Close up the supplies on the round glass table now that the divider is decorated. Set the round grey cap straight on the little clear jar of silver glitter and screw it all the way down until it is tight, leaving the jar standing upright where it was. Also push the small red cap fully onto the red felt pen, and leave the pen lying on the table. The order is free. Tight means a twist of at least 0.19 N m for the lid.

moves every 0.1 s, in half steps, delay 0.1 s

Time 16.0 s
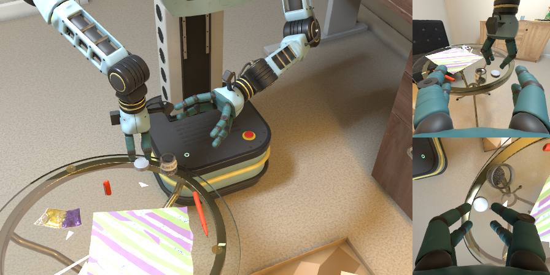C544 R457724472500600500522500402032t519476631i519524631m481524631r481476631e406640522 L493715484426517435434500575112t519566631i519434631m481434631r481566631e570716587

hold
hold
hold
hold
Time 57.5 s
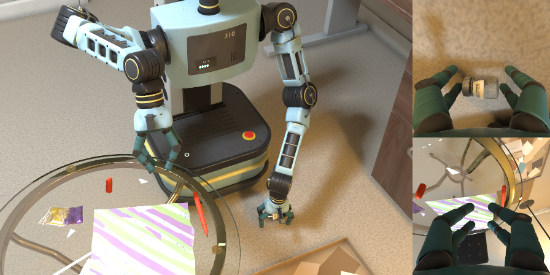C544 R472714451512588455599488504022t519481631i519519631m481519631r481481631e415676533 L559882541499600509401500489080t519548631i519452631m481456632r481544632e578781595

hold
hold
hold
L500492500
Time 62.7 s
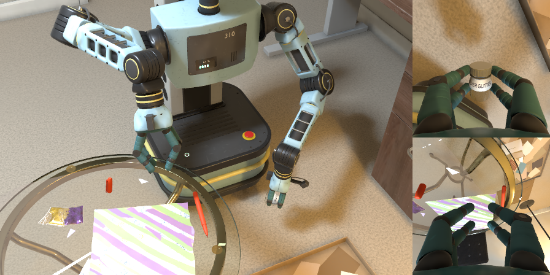C544 R472714452512588455599488504022t519481631i519519631m481519631r481481631e415676533 L558851540493600502466499406029t519522630i519476631m481474632r481524631e593777606

L493442481502546501500
L493444483500546500500t500476490m500541479
L491446482499546497500
L489448482495544494500
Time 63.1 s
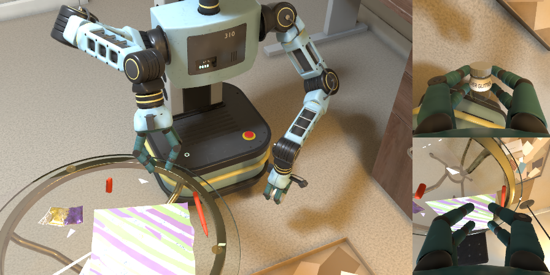C544 R472714452512588455599488504022t519481631i519519631m481519631r481481631e415676533 L557840536495600504439500421029t519522630i519476631m481474632r481524631e596773600

L485450481492544491500
L485452483489542488500
L482454484487542488500
L480454483485542489500
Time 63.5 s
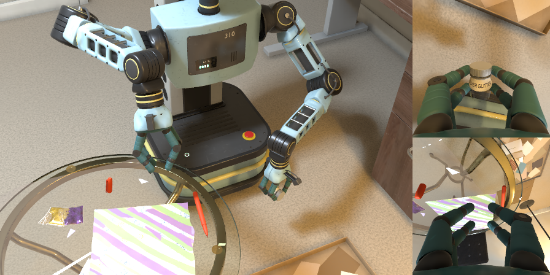C544 R472714452512588455599488504022t519481631i519519631m481519631r481481631e415676533 L554832533501600498420500439029t519522630i519476631m481474632r481524631e598771596

L480454483484540491500
L480456485482540490500
L480458483482540492500
L478460485480540491500
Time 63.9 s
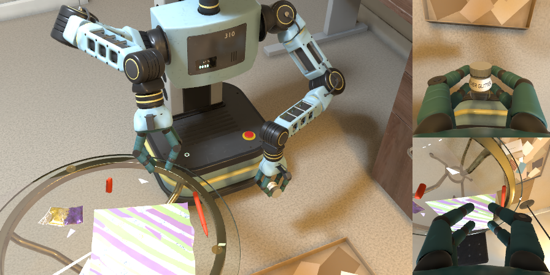C544 R472714451512588455599488504022t519481631i519519631m481519631r481481631e415676533 L551825530506599489409500458029t519522630i519476631m481474632r481524631e599769594

L476460482479540493500e506492495
L476460484478540495500
L474460481478540497500
L474460483476540497500
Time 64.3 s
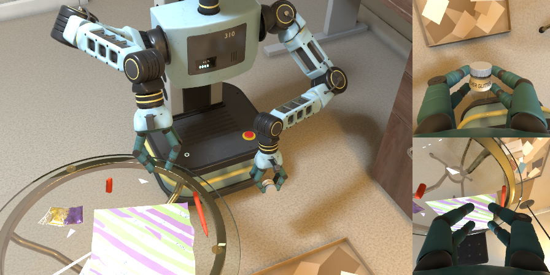C544 R472714451512588455599488504022t519481631i519519631m481519631r481481631e415676533 L547818526505597475402500481029t519522630i519476631m481474632r481524631e600767593

L474462483475538498500
L474464483475538500500
L474464483474538502500
L472464483474538502500
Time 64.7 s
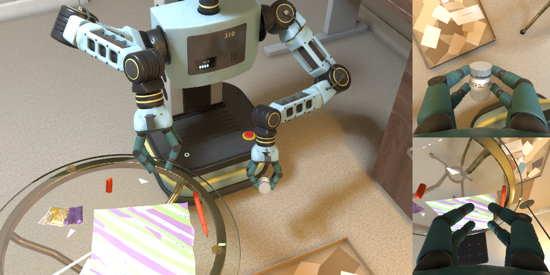C544 R472714452512588455599488504022t519481631i519519631m481519631r481481631e415676533 L542810522497591459400500507029t519522630i519476631m481474632r481524631e603764593

L470464482473538504500
L470464482473536506500
L468462482472536508500
L468464482472536510500
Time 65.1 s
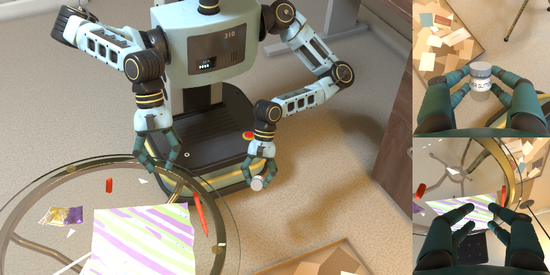C544 R472714451512588455599488504022t519481631i519519631m481519631r481481631e415676533 L537805519486585448404501527029t519522630i519476631m481474632r481524631e605762594

L466464481471536512500
L467464479472534514500
L465464478472534516500
L463462478472532516500
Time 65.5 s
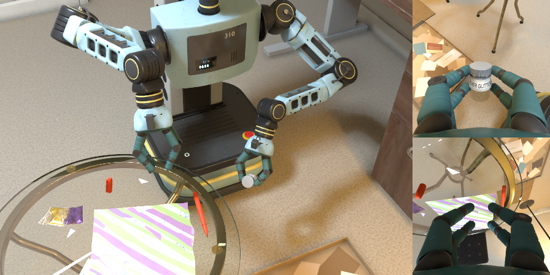C544 R472714452512588455599488504022t519481631i519519631m481519631r481481631e415676533 L531798515469574440411500546029t519522630i519476631m481474632r481524631e607760596

L461462477471530518500
L458458474470526522500
L452452472467518525500
L447448469466508527500t500477491i500540477m500541478r500462480
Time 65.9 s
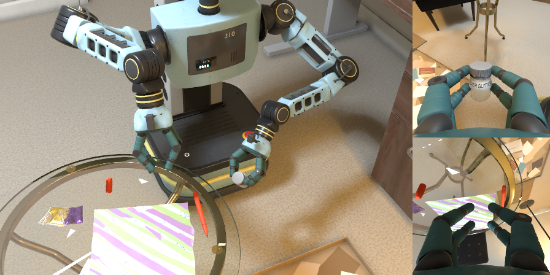C544 R472714452512588455599488504022t519481631i519519631m481519631r481481631e415676533 L523791511451559436421501561029t519522630i519476631m481474632r481524631e608759596

L443444467464502528500
L437444466463500530500e446562506
L436440463463500530500e427574511
L438442464466500529500e415576511
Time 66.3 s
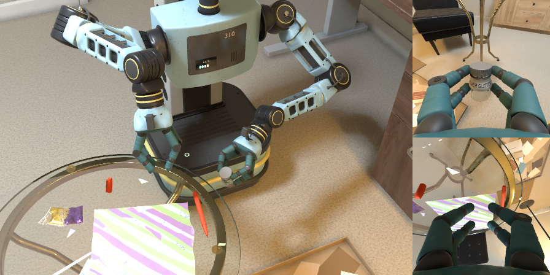C544 R472714452512588455599488504022t519481631i519519631m481519631r481481631e415676533 L513781505441535427422501563029t519522630i519476631m481474631r481524631e603765596

L456458473474498521500e434556511
Le462532507
hold
hold
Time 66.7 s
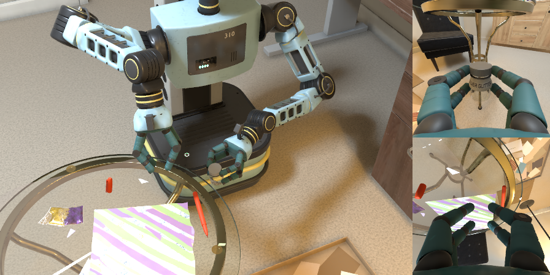C544 R472714451512588455599488504022t519481631i519519631m481519631r481481631e415676533 L506774500438518423422501563029t519522630i519476631m481474631r481524631e592775597

hold
L499498502
R499494502e501494498 L499492502e500494500
R499484502e501484498 L499482502e500484500
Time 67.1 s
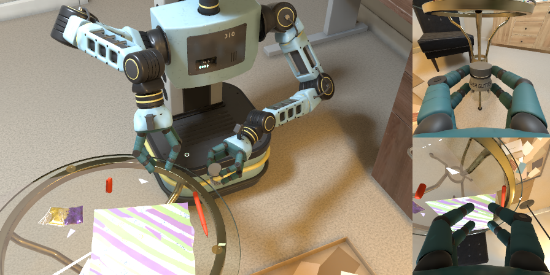C544 R472714451512588455599488504022t519481631i519519631m481519631r481481631e415676533 L505774500439518423422501563029t519522630i519476631m481474631r481524631e592776597

R501470503e503470499 L502470501e500470500
R501456503e503458499 L502458501e500458500
R501444503e504450499 L502444501e501450498
R499436502e504446499 L499436502e501446496
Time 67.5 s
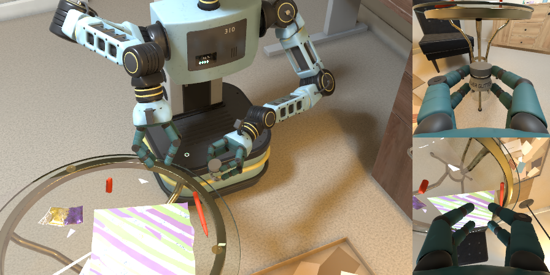C544 R472709451512588455599488504022t519481631i519519631m481519631r481481631e415672534 L506769500439518423422501562029t519522630i519476631m481474631r481524631e592772597

R501438503e504446499 L499438502e501446496
R501442503e503448499 L499444502e501448498
R501446503e503448499 L502448501e500448500
R499446502e503448499 L502446501e500448500
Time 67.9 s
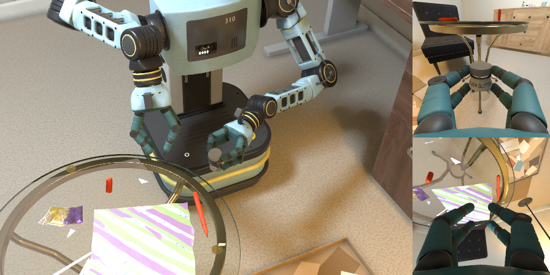C544 R472698452512588455599488504022t519481631i519519631m481519631r481481631e416663534 L505759500439518423422501562029t519522630i519476631m481474631r481524631e592763597

R499448502e501448498 L502448501e500448500
R499448502e501450498 L499448502e500448500
R501448503e501450498 L499448502e500448500
R501446503e503448499 L499446502e501448498
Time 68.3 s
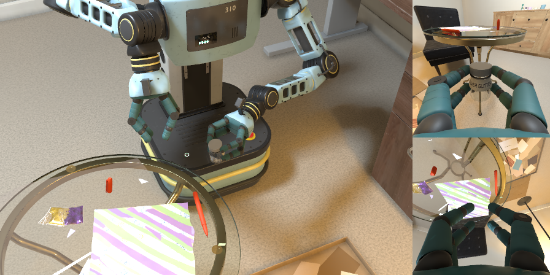C544 R472689451512588455599488504022t519481631i519519631m481519631r481481631e416654534 L506750500439518423422501562029t519522630i519476631m481474631r481524631e592754597

R501446503e503448499 L499446502e501448498
R501448503e503448499 L499448502e500448500
R499448502e501448498 L501448503e500448500
R499448502e501448498 L501448503e500448500
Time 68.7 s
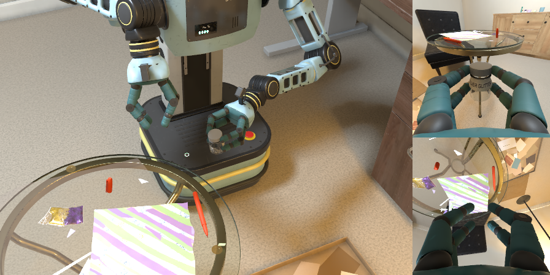C544 R472680452512588455599488504022t519481631i519519631m481519631r481481631e416645534 L505741500439518423422501562029t519522630i519476631m481474631r481524631e592745597

R499446502e503448499 L502448501e500448500
R501448503e503450499 L500448500e501448498
R501452503e501452496 L499452502e500450500
R501464503e499456496 L499462502e499454504
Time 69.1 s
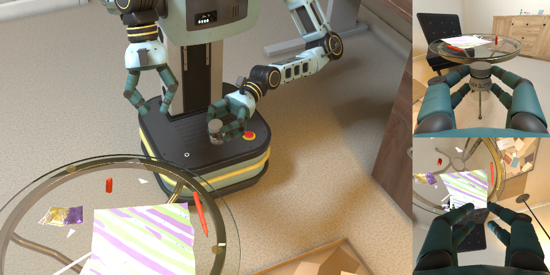C544 R472671451512588455599488504022t519481631i519519631m481519631r481481631e416636534 L506732500439518423422500562029t519522630i519476631m481474631r481524631e592736597

R501478503e499470497 L501478503e499468504
R501490503
hold
hold
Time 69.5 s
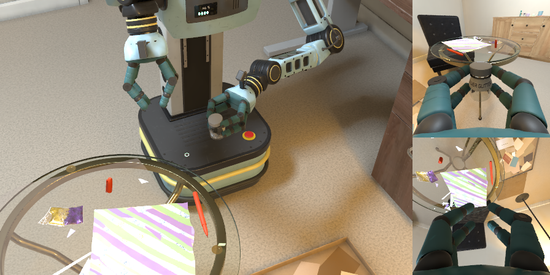C544 R472668451512588455599488504022t519481631i519519631m481519631r481481631e415630534 L506728500439518423422501562029t519522630i519476631m481474631r481524631e592730598

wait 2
E491496
E467487
E433473
E400459
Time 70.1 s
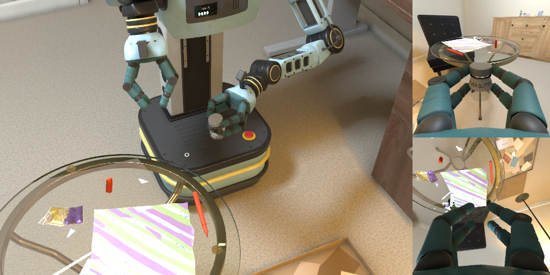C544 R472668451512588455599488504022t519481631i519519631m481519631r481481631e415630534 L506728500439518423422500562029t519522630i519476631m481474631r481524631e592730598

E377450
Lt500478492i500540476 E371448
E383452
E411463
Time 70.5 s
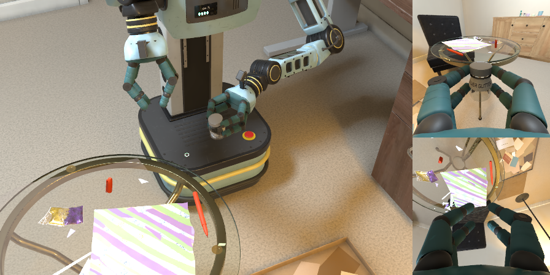C544 R472668451512588455599488504022t519481631i519519631m481519631r481481631e415630534 L506728500439518423422501562030t519522630i519476631m481474631r481524631e592730598

E447478
hold
hold
hold
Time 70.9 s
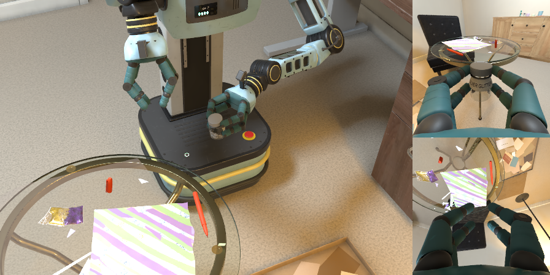C544 R472668451512588455599488504022t519481631i519519631m481519631r481481631e415630534 L506728500439518423422501562030t519523631i519477631m481474631r481525631e592730598

hold
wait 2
L480490484496500505500e468514492
L458482464490500510500e435528481
L432474441483500516500e400536470
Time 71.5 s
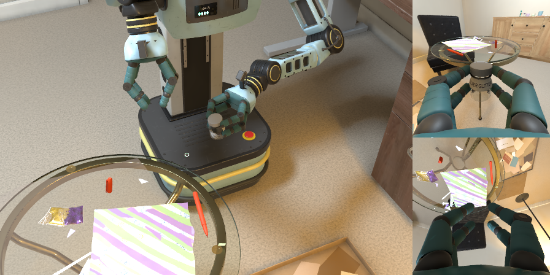C544 R472668451512588455599488504022t519481631i519519631m481519631r481481631e415630534 L505728500438517423422501563030t519523631i519477631m481474631r481525631e591730597

L421474429481500515500e384530462
L419478426483500514500e385516455
L424484427487498509500e396500451
L432494430492498507500e409488449
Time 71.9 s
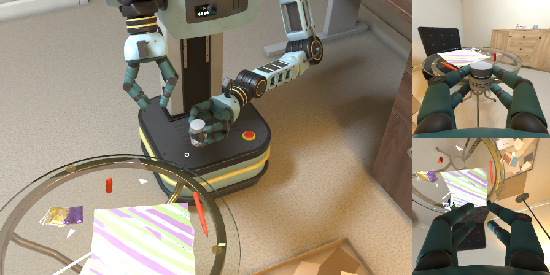C544 R472668451512588455599488504022t519481631i519519631m481519631r481481631e415630534 L492724488437504422422500563030t519523631i519477631m481474631r481525631e573735591

L438500431e419476446
L444508435e432468446
L453510442e448464446
L466516457
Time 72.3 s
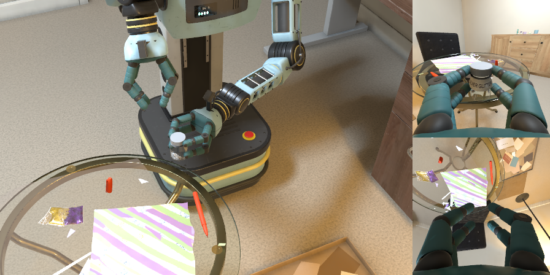C544 R472668451512588455599488504022t519481631i519519631m481519631r481481631e415630534 L481724476437499422422500563030t519523631i519477631m481474631r481525631e559731581

L480520475
L490522490
L496520497
L500518500
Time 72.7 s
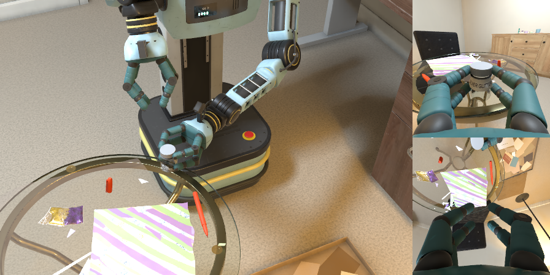C544 R472668451512588455599488504022t519481631i519519631m481519631r481481631e415630534 L476727470437499422422500563030t519523631i519477631m481474631r481525631e555727575

L503514501
hold
hold
hold
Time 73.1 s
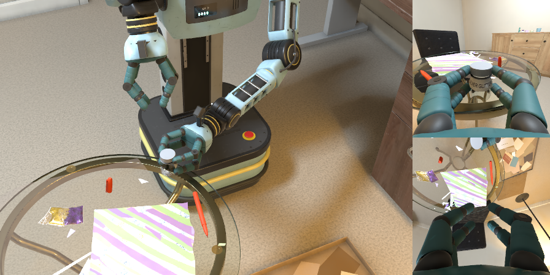C544 R472668451512588455599488504022t519481631i519519631m481519631r481481631e415630534 L476730469438500422422500562030t519523631i519477631m481474631r481525631e555726575

hold
L499500503
Lt500488497i500522491m500522493r500479493
Lt500501500i500501500m500501500r500501500
Lt500502500i500498500m500498500r500502500
Lt500504500i500496500m500496500r500504500
Lt500510500i500490500m500490500r500509500
L501498502t500519499i500481499m500482499r500517499
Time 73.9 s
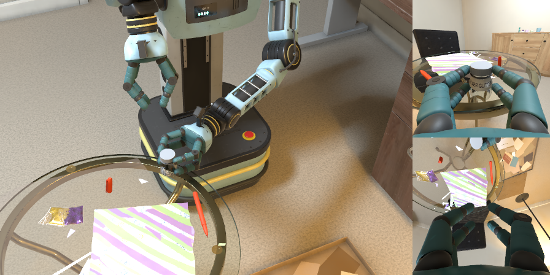C544 R472668451512588455599488504022t519481631i519519631m481519631r481481631e415630534 L476730469438500422422500562035t519525631i519474631m481472631r481528631e555726575

Lt500515500i500485500m500487500r500513500
Lt500508500i500491500m500493500
Lm500499500
hold
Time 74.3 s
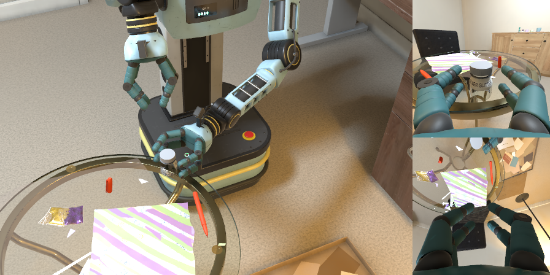C544 R472668451512588455599488504022t519481631i519519631m481519631r481481631e415630534 L476730469438500422422500562068t519542631i519458631m481458631r481542631e555726575

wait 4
L500496504
hold
hold
hold
R502522512507492505500t500494500i500506500m500506500r500494500 Lt500506500i500494500m500494500r500506500
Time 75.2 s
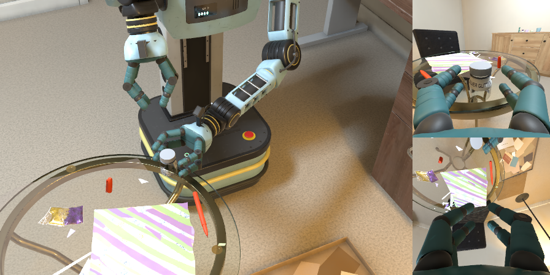C544 R472668451512588455599488504022t519481631i519519631m481519631r481481631e415630534 L476730470438500422422500562068t519542631i519458631m481458631r481542631e555727575

R505546522516486509500t500493500i500507500m500507500r500493500 L501496502t500518500i500482500m500482500r500518500
R506572533525478514500 Lt500521501i500478500m500478500r500523500
R507584539531474515500t500497500 Lt500515500i500481499m500481499
R508590544534472516500 Lt500509499i500489499r500510499
